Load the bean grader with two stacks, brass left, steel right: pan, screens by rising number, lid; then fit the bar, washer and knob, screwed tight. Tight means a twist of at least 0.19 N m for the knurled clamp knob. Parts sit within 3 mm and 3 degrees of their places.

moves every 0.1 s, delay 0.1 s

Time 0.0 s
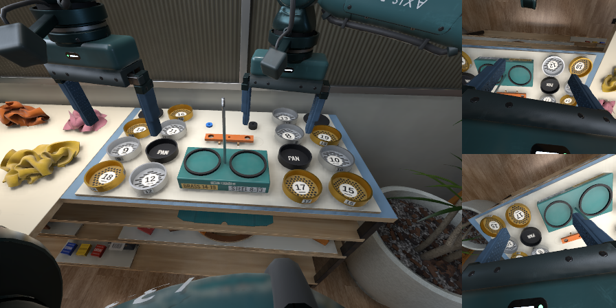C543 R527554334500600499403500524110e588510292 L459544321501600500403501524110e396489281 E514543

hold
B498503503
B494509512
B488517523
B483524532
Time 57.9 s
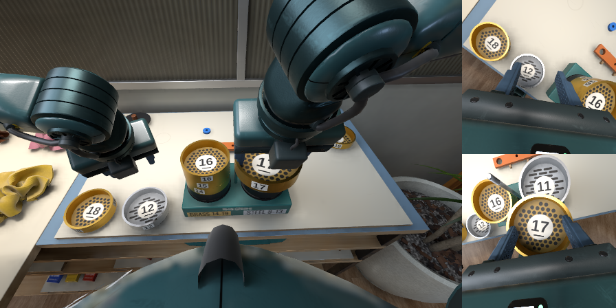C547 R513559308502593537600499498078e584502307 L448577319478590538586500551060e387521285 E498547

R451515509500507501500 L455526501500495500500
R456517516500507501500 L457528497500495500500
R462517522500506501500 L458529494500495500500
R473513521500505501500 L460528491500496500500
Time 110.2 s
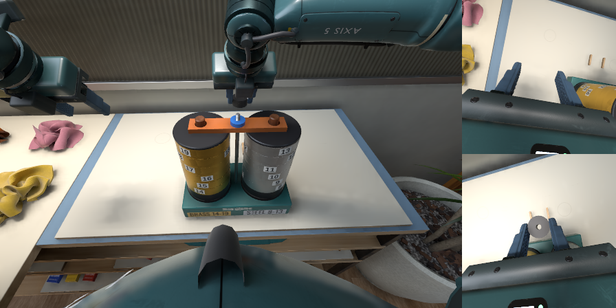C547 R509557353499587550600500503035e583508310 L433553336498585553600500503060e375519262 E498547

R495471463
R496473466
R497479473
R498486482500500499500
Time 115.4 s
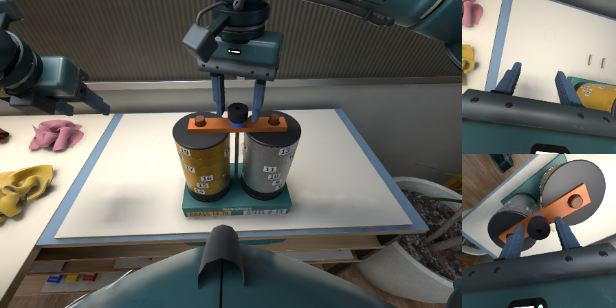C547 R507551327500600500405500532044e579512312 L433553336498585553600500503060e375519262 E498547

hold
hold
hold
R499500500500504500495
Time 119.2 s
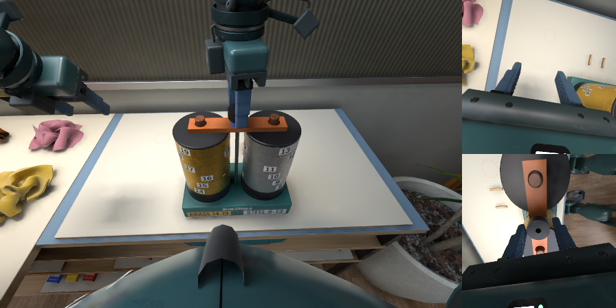C547 R507550327500600500540500409046e576485298 L433553336498585553600500503060e375519262 E498547

R500500500500441500500
R500500500500441500500
R500500500500441499500e503513509
R500501500500441499500
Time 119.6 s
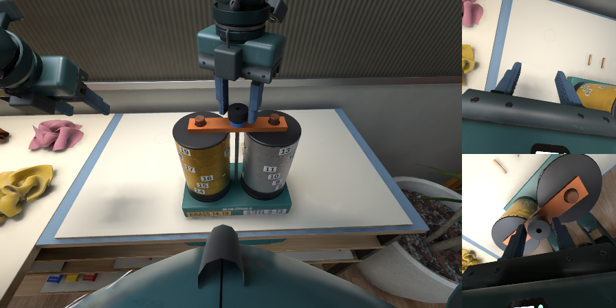C547 R507550327500600500597500474046e578492303 L433553336498585553600500503060e375519262 E498547

R500500500500441499500
R500500500500441500500
R500500500499441500500
R500501500499442499500e501512506
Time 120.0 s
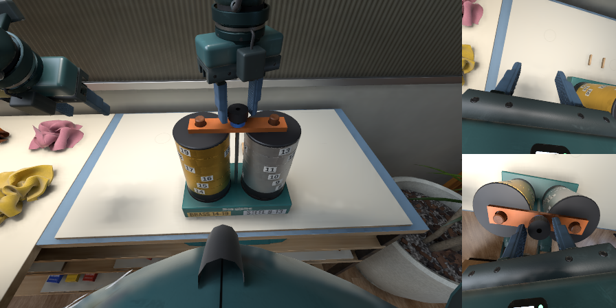C547 R507551327500600500581500559046e580499307 L433553336498585553600500503060e375519262 E498547

R500501500500441499500
R500500500500441500500
R500500500500441500500
R500500500500441499500e499510505
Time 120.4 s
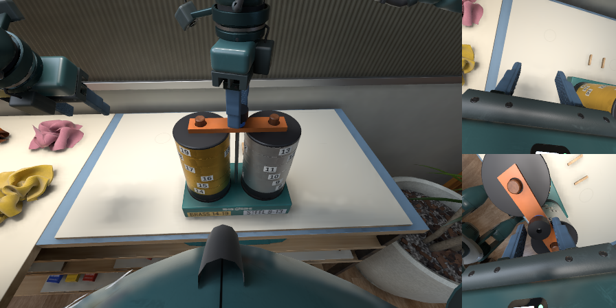C547 R507551327500600500506500600046e580505310 L433553336498585553600500503060e375519262 E498547

R500500500500441499500
R499500500499441499500
R500501500499441499500
R500501500500441500500
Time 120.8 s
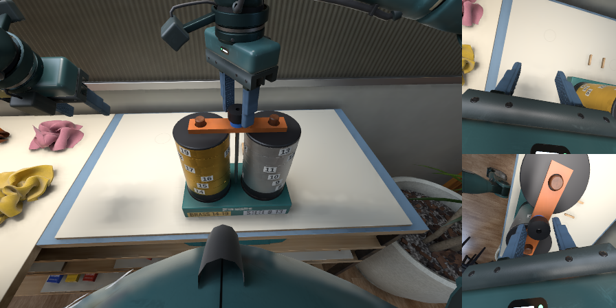C547 R507551327501600500426500567046e579510312 L433553336498585553600500503060e375519262 E498547

R500500500500442500500e500506502
R500500500500442499500e500496498
R500500500500441499500
R500500500500441499500e500502501
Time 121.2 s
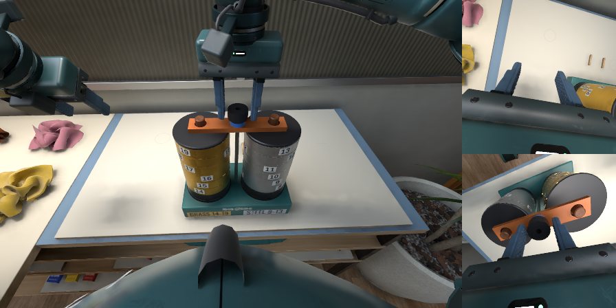C547 R507551327500600501401500485046e579511312 L433553336498585553600500503060e375519262 E498547

R500501500499441499500e500496499
R500500500500445499500
R500500500500465500500
hold
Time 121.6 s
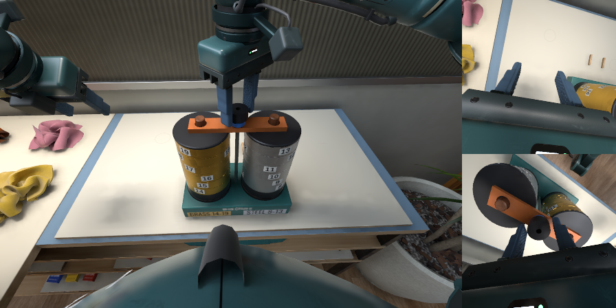C547 R507551327500600500437500422046e579512312 L433553336498585553600500503060e375519262 E498547

hold
hold
R500499500
R500499500500500499484
hold
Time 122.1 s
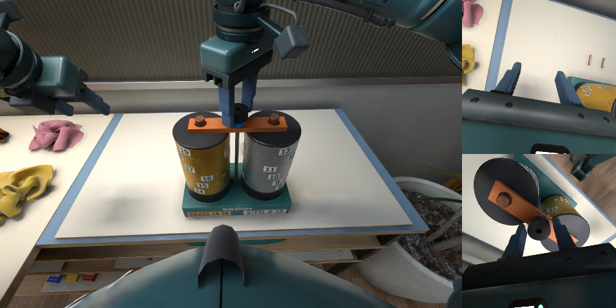C547 R507551327500600500438500422044e579512312 L433553336498585553600500503060e375519262 E498547

hold
hold
R500499500500504500500
R500500500500524500500
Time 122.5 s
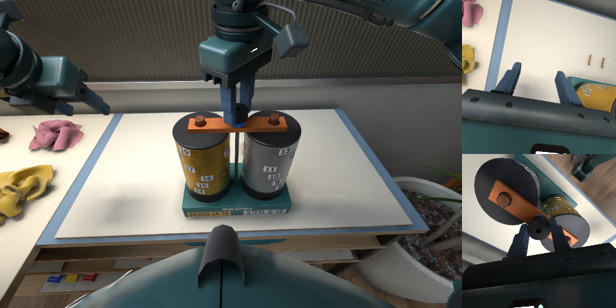C547 R507551327501600500436501423035e579511312 L433553336498585553600500503060e375519262 E498547

R500500500500545501500e502490496
R500500500500555501500
R500500500500557501500
R500500499501557501500
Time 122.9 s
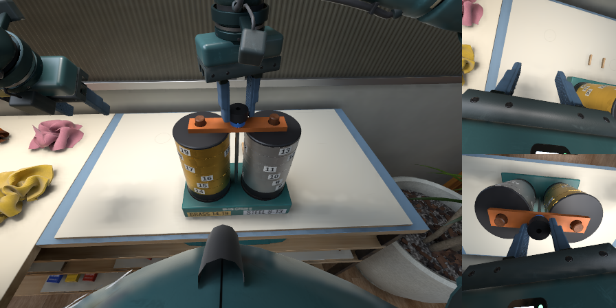C547 R507551327501600500401501488035e579507311 L433553336498585553600500503060e375519262 E498547

R500500499501557501500e501487494
R500500499500557501500
R500500499500556500500
R500500499501556500500e499486494
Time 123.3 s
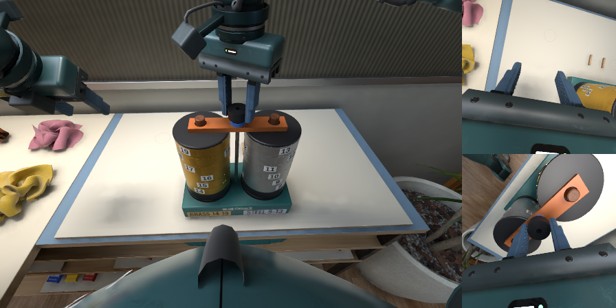C547 R507551327501600500425501567035e579502308 L433553336498585553600500503060e375519262 E498547

R499500499501557501500
R499500499501557501500
R499500499501557500500e498485492
R500500499501557500500
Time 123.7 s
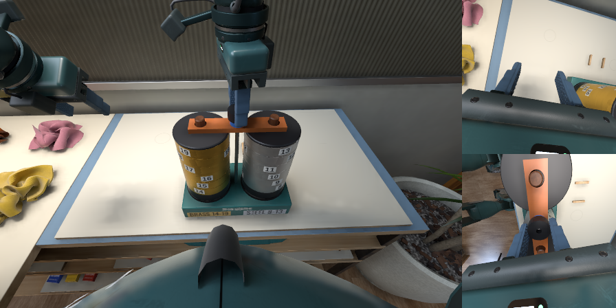C547 R507551327501600499502500600035e579496305 L433553336498585553600500503060e375519262 E498547

R500500499501557500500
R500500499501556500500e497485490
R500500499501556500500
R500500499501557500500
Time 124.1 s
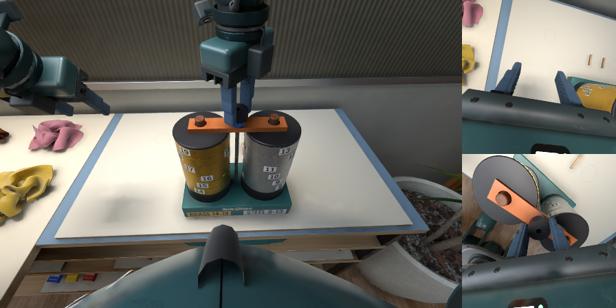C547 R507550327500600499577500564035e578490302 L433553336498585553600500503060e375519262 E498547

R500500499501557500500
R500500499501557499500e492482488
R500500499500557499500
R500500499500557499500
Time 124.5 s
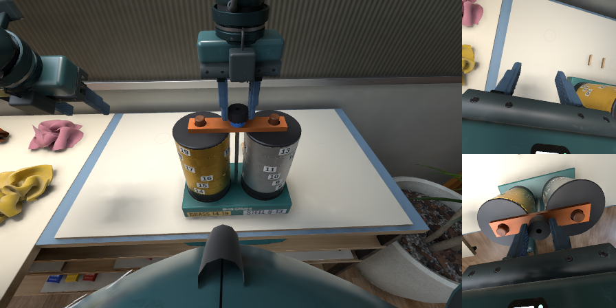C547 R507551327500600500599500484035e575484297 L433553336498585553600500503060e375519262 E498547

R500500499501557499500e489482485
R500500499501556499500
R500500499500556500500
R500500499500557500500
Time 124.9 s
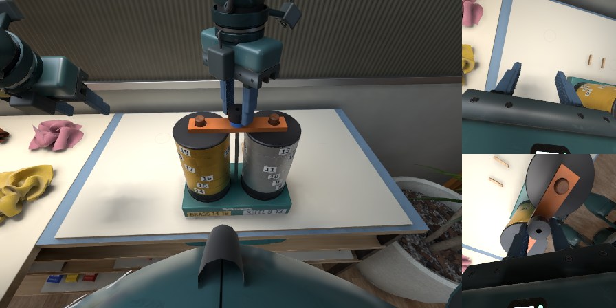C547 R507551327500600500553500415035e571477291 L433553336498585553600500503060e375519262 E498547

R500500499500555499500
R500500499500545499500e485487485
R500500499500532500511
R501500499500517500500
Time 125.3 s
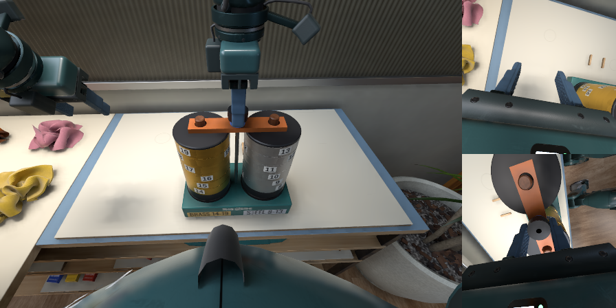C547 R507551327500600500488500401036e565472285 L433553336498585553600500503060e375519262 E498547

hold
R500500500
hold
hold
